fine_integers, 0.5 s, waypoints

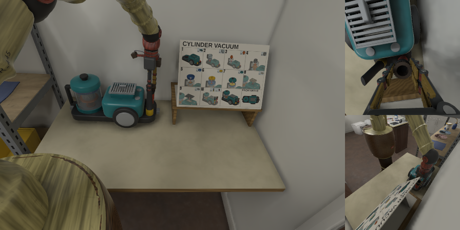R 727 -313 149, -2 1 -100, 96 -28 -2, 44. Camera -117 -231 703, 73 -18 -65, -18 -98 8
72718,-31273,14858,-25020,-18694,88,4416

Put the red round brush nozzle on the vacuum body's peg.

72759,-31287,11941,-25063,-18728,96,3467
